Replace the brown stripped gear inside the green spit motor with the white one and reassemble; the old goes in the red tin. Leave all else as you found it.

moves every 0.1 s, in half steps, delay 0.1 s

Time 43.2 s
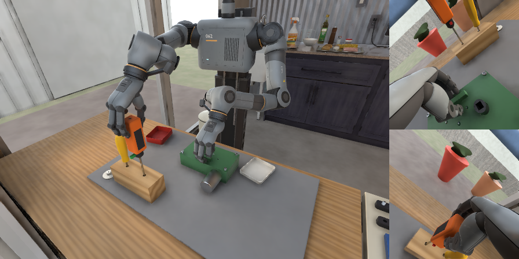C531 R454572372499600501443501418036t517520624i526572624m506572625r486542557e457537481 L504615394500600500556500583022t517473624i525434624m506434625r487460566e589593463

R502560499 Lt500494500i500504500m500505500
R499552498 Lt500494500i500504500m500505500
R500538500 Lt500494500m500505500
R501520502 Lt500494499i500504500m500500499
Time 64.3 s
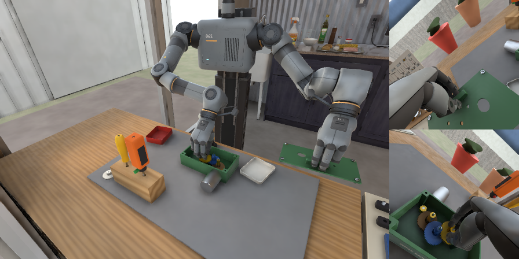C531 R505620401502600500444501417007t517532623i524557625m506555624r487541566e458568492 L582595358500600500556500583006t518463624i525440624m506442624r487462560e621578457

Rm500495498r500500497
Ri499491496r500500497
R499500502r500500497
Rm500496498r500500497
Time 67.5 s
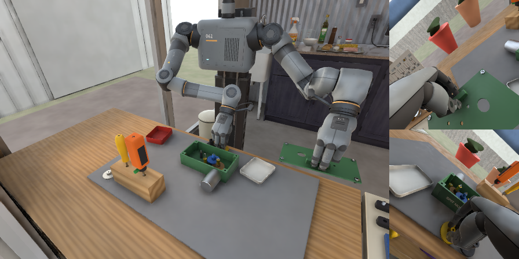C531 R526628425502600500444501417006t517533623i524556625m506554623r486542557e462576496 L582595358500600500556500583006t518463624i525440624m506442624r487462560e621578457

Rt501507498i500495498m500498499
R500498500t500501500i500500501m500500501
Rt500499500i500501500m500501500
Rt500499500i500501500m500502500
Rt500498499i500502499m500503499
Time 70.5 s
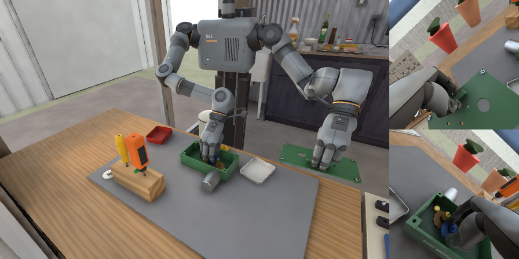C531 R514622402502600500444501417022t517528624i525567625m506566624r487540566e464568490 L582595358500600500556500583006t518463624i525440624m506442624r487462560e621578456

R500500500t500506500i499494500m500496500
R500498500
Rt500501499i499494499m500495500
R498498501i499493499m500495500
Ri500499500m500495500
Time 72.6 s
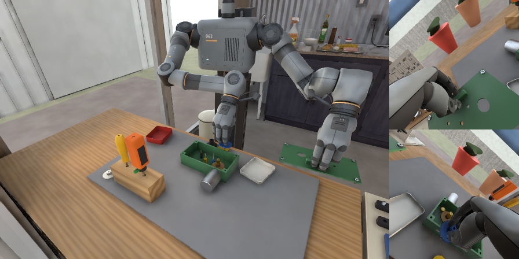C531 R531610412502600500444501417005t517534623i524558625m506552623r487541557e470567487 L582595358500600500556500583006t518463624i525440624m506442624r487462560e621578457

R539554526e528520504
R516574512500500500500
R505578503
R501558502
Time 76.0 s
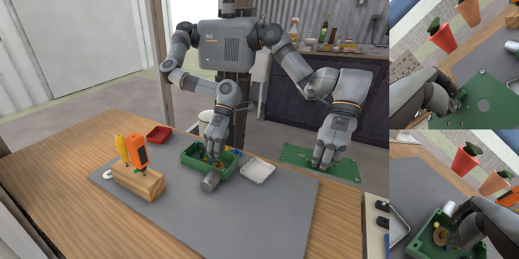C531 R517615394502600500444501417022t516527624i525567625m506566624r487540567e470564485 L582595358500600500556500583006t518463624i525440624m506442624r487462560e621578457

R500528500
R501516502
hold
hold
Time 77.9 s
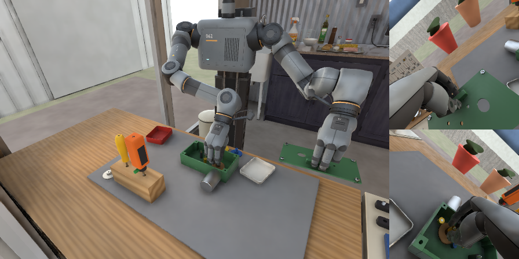C531 R518621394502600500444501417007t516535624i525559625m506558625r487540567e472565485 L582595358500600500556500583006t518463624i525440624m506442624r487462560e621578457

Rt501507497i500497498m500498498r500500497
R501498502t501505498i500498499m500499499
R501492502t501505498i500497499m500499499r500500497
R498482501t501506498i500496499m500498499r500500497
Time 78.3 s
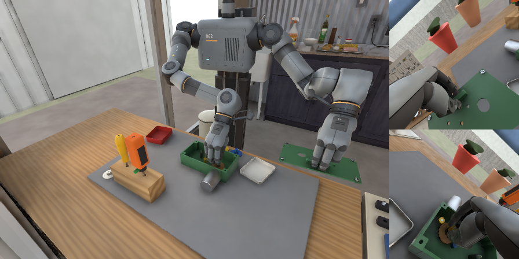C531 R518620394502600500444501417005t517536622i525559624m506558624r487540564e472565485 L582595358500600500556500583006t518463624i525440624m506442624r487462560e621578457

R498472501t501507498m500497499r500500497
R498464501r500500497
R496462501t501508498i500495499r500500497
R488470508m500497499
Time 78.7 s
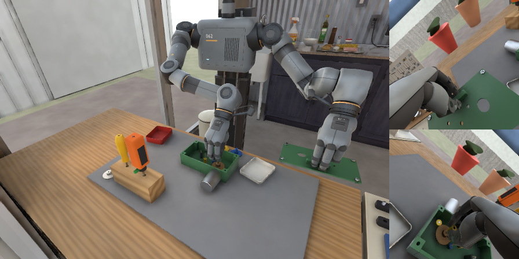C531 R517614394502600500444501417004t517537622i525559624m506557623r487540560e470563485 L582595358500600500556500583006t518463624i525440624m506442624r487462560e621578457

R476484517r500501498
R459496531i500494498m500496499e448506521
R445502539e437508528
R453506532t500508498r500501499
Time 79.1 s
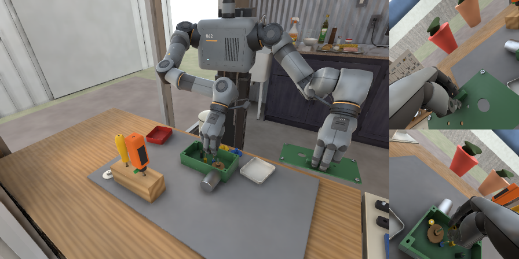C531 R509612400502600500444501417004t517537623i525558624m506557624r487541558e460564489 L582595358500600500556500583006t518463624i525440624m506442624r487462560e621578457

R474506518t501510497i499493498m500496498
R492504509t501508497i500494498m500497498r500501499
Rt501507498r500501499
Ri500495498m500497499
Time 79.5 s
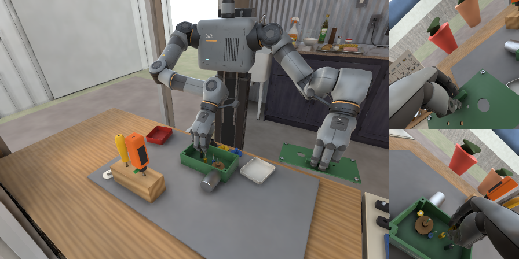C531 R506613402502600500444501417004t516537623i524558624m506556623r486542557e457565491 L582595358500600500556500583006t518463624i525440624m506442624r487462560e621578457

Rt501508498
hold
R498504501
R500510500
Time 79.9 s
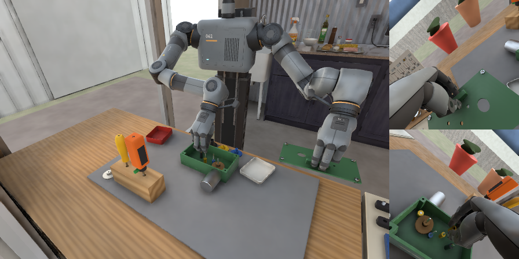C531 R506613402502600500444501417004t516537623i524558624m506557624r486543556e457565491 L582595358500600500556500583006t518463624i525440624m506442624r487462560e621578457

R501514502
R501518502
R501526502
R500530500
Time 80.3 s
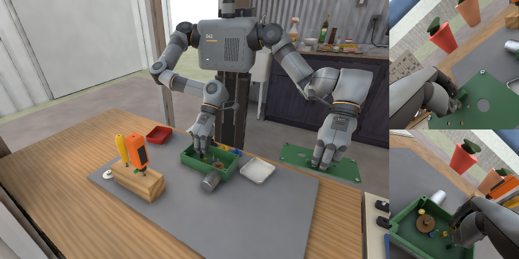C531 R506616402502600500443501418004t516537623i524558624m506557624r486543556e458566492 L582595358500600500556500583006t518463624i525440624m506442624r487462560e621578457

R500526500
R501518502
hold
R498502501
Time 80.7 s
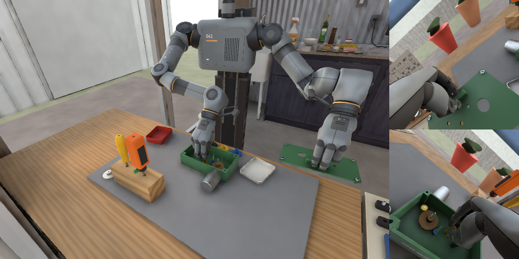C531 R506621402502600500444501417004t516536623i524558624m506556624r486543556e458568492 L582595358500600500556500583006t518463624i525440624m506442624r487462560e621578457

Rt502510497m500496498
Rt502511496i500494498
Rt501509497i500495498
Rt500503499i500498499m500499499
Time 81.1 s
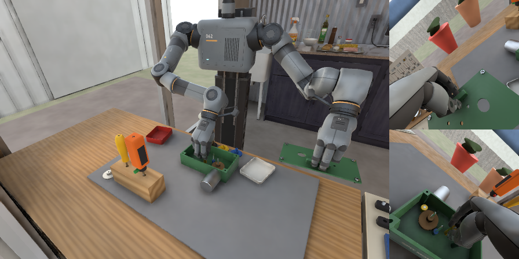C531 R506621402502600500444501417004t516537623i524558624m506556623r486543556e458568492 L582595358500600500556500583006t518463624i525440624m506442624r487462560e621578457

R500500500t500499500i500501500m500501500
Rt500498500i500501500m500502500
R500498500t500498500i500502500m500502500
Rt500498500i500503500m500503500
R501494502t500495500i501506500m500506500r500499502
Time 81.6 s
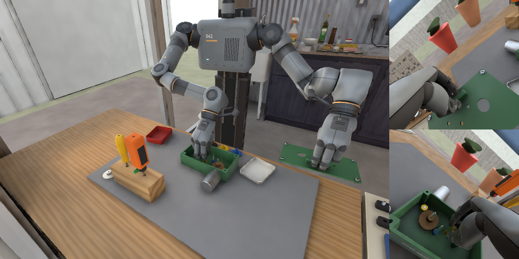C531 R506621402502600500444501417009t516534623i525560624m506559623r486543556e458568492 L582595358500600500556500583006t518463624i525440624m506442624r487462560e621578457

R501472502m500506501r500499505
R502450499t501496501i500503501r500498506e491480492
R516444489m500502501r500498506e505474482
R531454478r500499505e528476473
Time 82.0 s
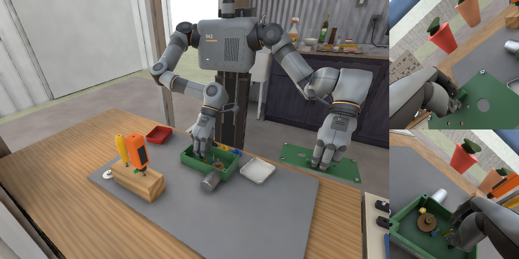C531 R506614402502600500443501418019t516529624i525565625m506565624r487541562e458565490 L582595358500600500556500583006t518463624i525440624m506442624r487462560e621578457

R550482465r500500504e553482468
R559510458
R542516473
hold
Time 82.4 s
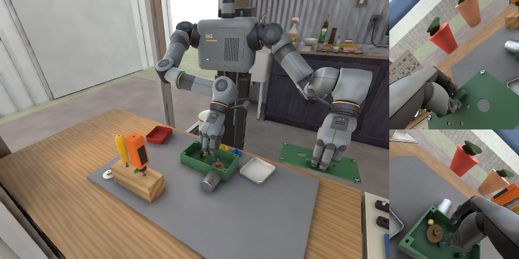C531 R517612395502600501444501417020t517528624i525565625m506565625r487540566e470562484 L582595358500600500556500583006t518463624i525440624m506442624r487462560e621578457

R500500500
hold
hold
hold
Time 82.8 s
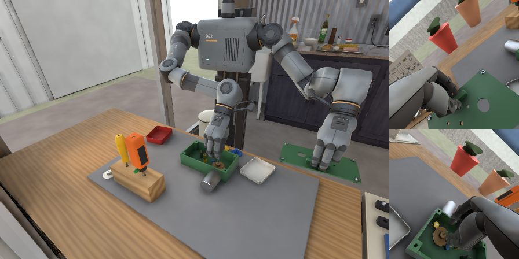C531 R517612394502600500444501417020t517528624i525565625m506565625r487540567e470562484 L582595358500600500556500583006t518463624i525440624m506442624r487462560e621578457

hold
R501522504496500501500
R502544506493500504500
R502552506
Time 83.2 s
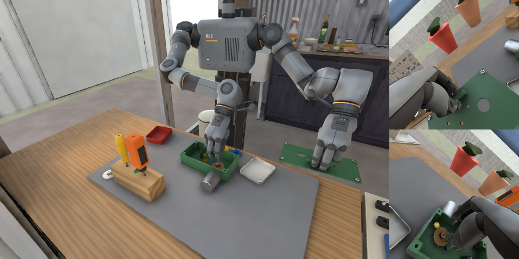C531 R518615394501600499444499417020t517528624i525565625m506565625r487540567e471564485 L582595358500600500556500583006t518463624i525440624m506442624r487462560e621578457

R501546502497500503500
R501534502
R501522502498500501500
R498510501
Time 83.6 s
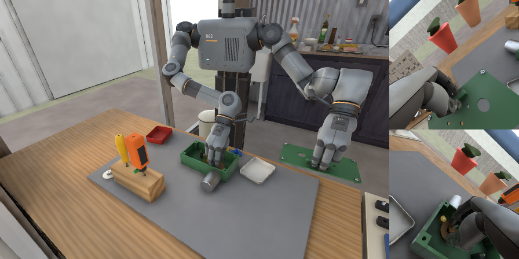C531 R518624395499600496444496417020t517528624i525565625m506565625r487540567e472567486 L582595358500600500556500583006t518463624i525440624m506442624r487462560e621578457

R498504501m500501500
hold
Rt500499499
Rt500504499i500496499m500498500
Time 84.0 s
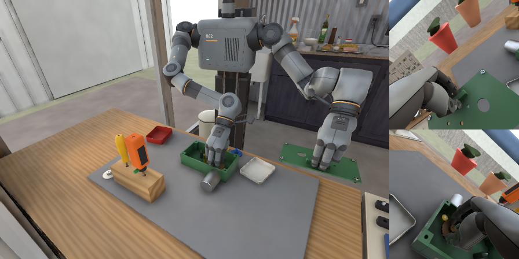C531 R518625395499600496444496417020t517528624i525565625m506564624r487540567e472567486 L582595358500600500556500583006t518463624i525440624m506442624r487462560e621578457

Rt500506500i499494500m500496500
R498500499t500504500m500496500
R498502499t500499500i500499500m500495500
Ri500501499m500495500
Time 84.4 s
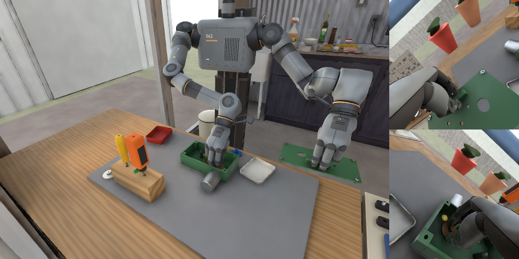C531 R518624395499600496444496418015t516530624i525561625m506561625r487540567e473567486 L582595358500600500556500583006t518463624i525440624m506442624r487462560e621578457

R498504501t501507498i500496499m500499499
Rt501514497i499493499m500498499r500500498
Rt502519495i499491498m500495497r500500497
Rt502519495i499491497
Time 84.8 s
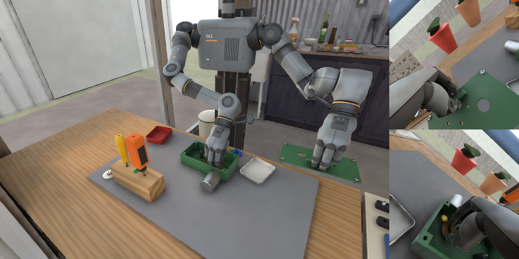C531 R518625394499600496444496417014t516529624i525560625m506560624r487540565e473567486 L582595358500600500556500583006t518463624i525440624m506442624r487462560e621578457

R498500501r500500497
R498496501r500500497
R498484501r500500497e493488496
R498466501
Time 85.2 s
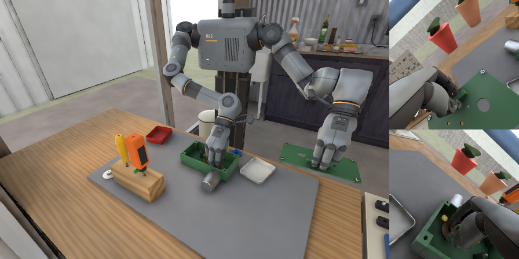C531 R518624395499600496444496417013t516530624i525560625m506559624r487540562e472566486 L582595358500600500556500583006t518463624i525440624m506442624r487462560e621578457

R498440499r500500497
R498426501
R498448501
R498480501r500501498
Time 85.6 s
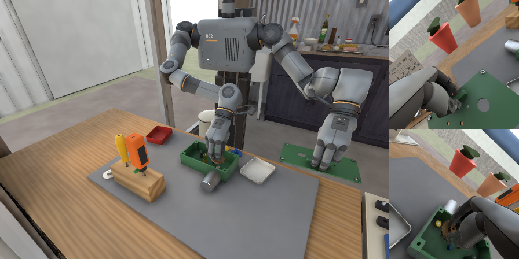C531 R518612394499600496444496418013t516530624i525560625m506559624r487540558e469562485 L582595358500600500556500583006t518463624i525440624m506442624r487462560e621578457

hold
hold
Rr500502499
hold
R482500518500498500500
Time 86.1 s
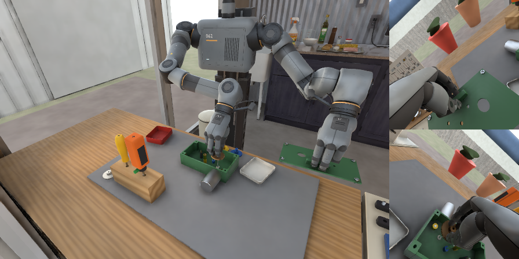C531 R517611394499600496444496418013t515530624i525560625m506559624r486543556e469562485 L582595358500600500556500583006t518463624i525440624m506442624r487462560e621578457

R449498548e430512531
R422498570502498499500e402514549
R413498579e401514562
R414498579504498499500e407510568
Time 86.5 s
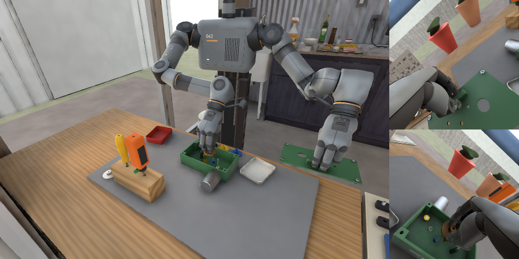C531 R506611405499600496445496417013t515530624i525560625m506559624r486543556e452565494 L582595358500600500556500583006t518463624i525440624m506442624r487462560e621578457

R416500576504498499500e413504575
R418500576504498499500e419500580
R416498576502498499500e424494584
R415498579502498499500e430486589
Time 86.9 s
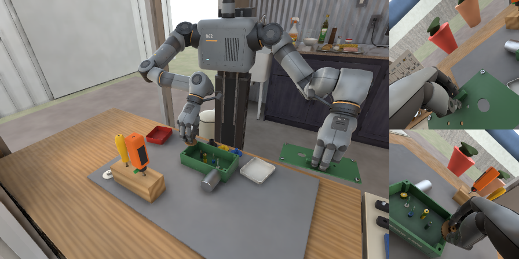C531 R488611421500600497446498416013t515530624i525560625m506559624r486543556e434566511 L582595358500600500556500583006t518463624i525440624m506442624r487462560e621578457

R414498579504498499500e435478594
R418498578504498499500e443472598
R418498576504498499500e450464600
R418498576502498499500e457456604
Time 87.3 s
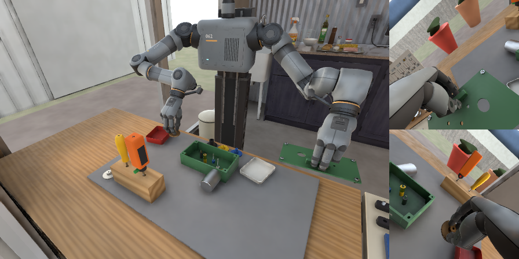C531 R470610437501600499447499415012t515530624i525560625m506559624r486543556e422560532 L582595358500600500556500583006t518463624i525440624m506442624r487462560e621578457

R418498576502498499500e464446606
R431510564502498499500e475448588
R454530542e489472557
R477534521e500498527
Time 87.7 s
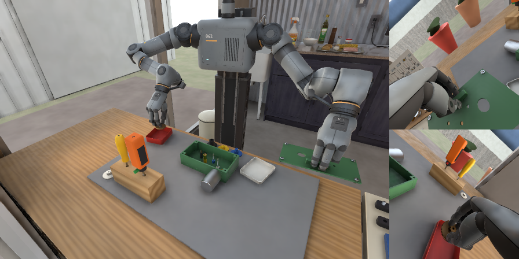C531 R454612452502600500449500414012t515530624i525560625m506559624r486543556e417550550 L582595358500600500556500583006t518463624i525440624m506442624r487462560e621578457

R492520507
hold
hold
hold
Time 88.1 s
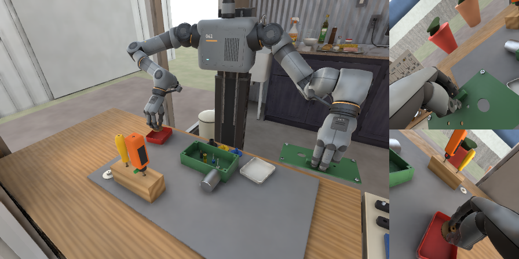C531 R453616453502600500449501414012t515530624i525560625m506559624r486543556e417551552 L582595358500600500556500583006t518463624i525440624m506442624r487462560e621578457

R498522501
R498544499
R498554501
R498550501
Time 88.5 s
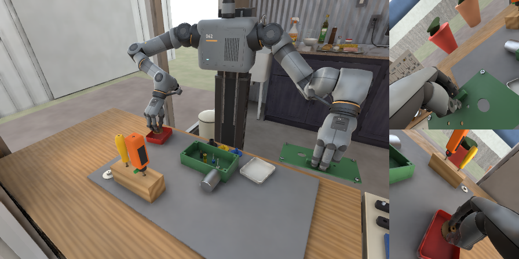C531 R452622453502600500449501414012t515530624i525560625m506559624r486543556e418555551 L582595358500600500556500583006t518463624i525440624m506442624r487462560e621578457

R501536502
R502520501
R500508500
hold
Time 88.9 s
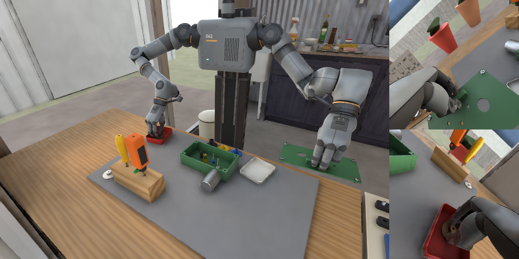C531 R452628453501600500449500414013t515530624i525559624m506558624r486543556e419558551 L582595358500600500556500583006t518463624i525440624m506442624r487462560e621578457

hold
R501506502
R501504502t503514496i500496499m500499499r500499503
Rt502505498i500502500m500504500r500499505
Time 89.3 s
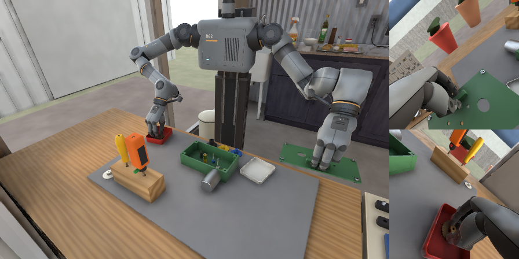C531 R452628453502600499449500414013t515530624i525559624m506559624r487542558e419558551 L582595358500600500556500583006t518463624i525440624m506442624r487462560e621578457

Rt502498499i501507500m500507501r500498508
Rt502497500i501507500m500507501
R500498500t501496500i501506500r500499505
R500472500i500505501r500499503
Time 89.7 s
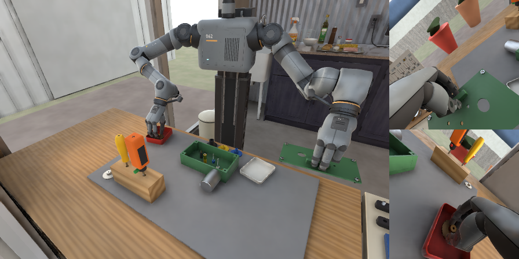C531 R452628453502600500449501414021t517528623i525565624m506566624r487541565e419558551 L582595358500600500556500583006t518463624i525440624m506442624r487462560e621578457

R498444499t500499500i500504501
R493424491i500500501e486456496
R485422477t500501500i500498500m500499500
R469448449t500501500
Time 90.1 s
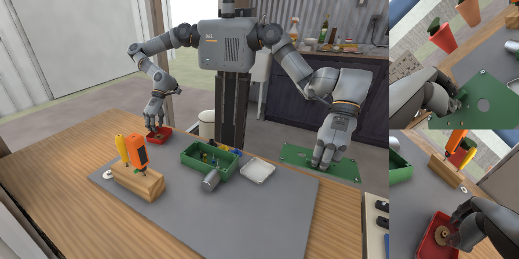C531 R451614451502600500449501414024t517527623i525567625m506567624r487540567e417550550 L582595358500600500556500583006t518463624i525440624m506442624r487462560e621578457

R453480422
R444496408
R443498404500498500500e508506435
R441498403e512504432
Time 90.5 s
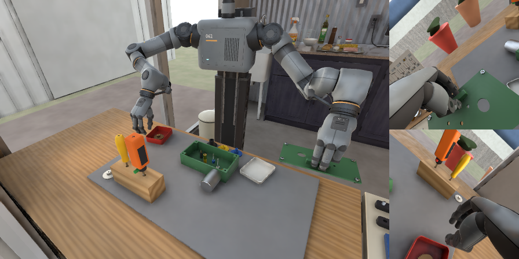C531 R440611432502600501449502414022t517528623i525566625m506566624r487540567e418552538 L582595358500600500556500583006t518463624i525440624m506442624r487462560e621578457

R439500403498496501500e515504431
R435502404498494501500
R432504403498492501500
R432504401498492501500
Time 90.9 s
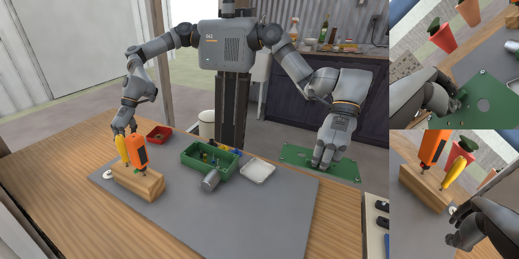C531 R426612411502600501453502412022t517528623i525566625m506566624r487540567e422552523 L582595358500600500556500583006t518463624i525440624m506442624r487462560e621578457

R434506402498494501500
R445516418498494501500
R458526441
R477520469499498502500
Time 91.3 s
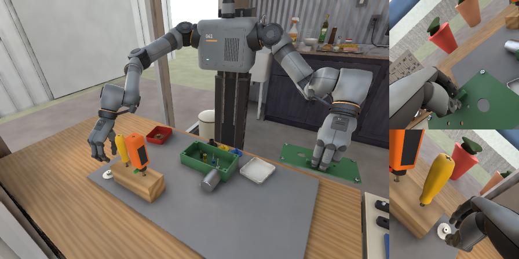C531 R415615394503600501457502410022t517528623i525566625m506566624r487540567e432553505 L582595358500600500556500583006t518463624i525440624m506442624r487462560e621578457

R491508490
hold
R499500502498500501500
hold
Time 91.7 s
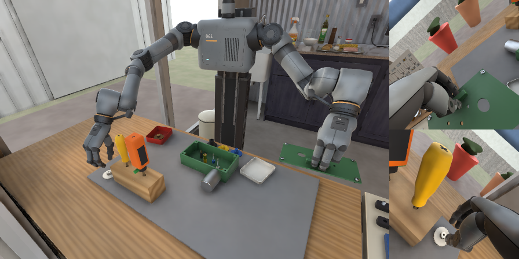C531 R414616392502600500457501410022t517528623i525566625m506566624r487540567e434553504 L582595358500600500556500583006t518463624i525440624m506442624r487462560e621578457

R501506502t500502500i500498500m500499500
R498526501t500503499
R496546501t500501500m500499500
R496552499t500504499i500497499m500498499
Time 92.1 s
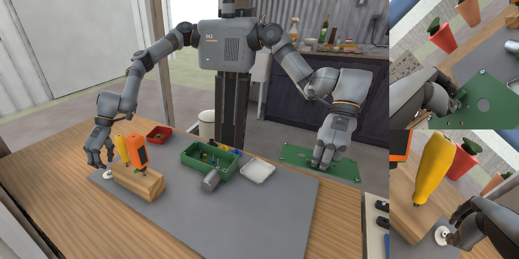C531 R413621392502600500457501410018t517530623i525565625m506565624r487540567e435556503 L582595358500600500556500583006t518463624i525440624m506442624r487462560e621578457

R498546499t500499501i500499500m500499500
R498536501i500501500
R501524502
R501512502i500501500
